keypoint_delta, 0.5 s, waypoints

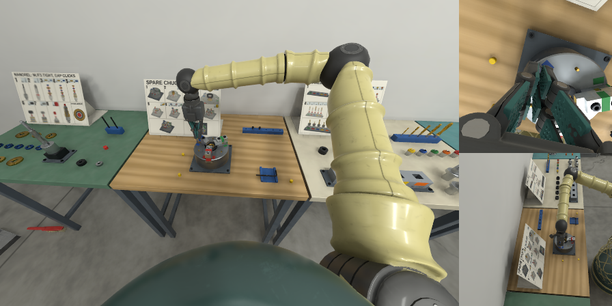R -147 439 571, 0 100 0, 100 0 -7, 4. Base. Head -15 45. Camera 1427, 0 71 71, 100 0 0

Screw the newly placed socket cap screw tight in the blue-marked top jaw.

R499500500515501515487501485 B500500500 E501500
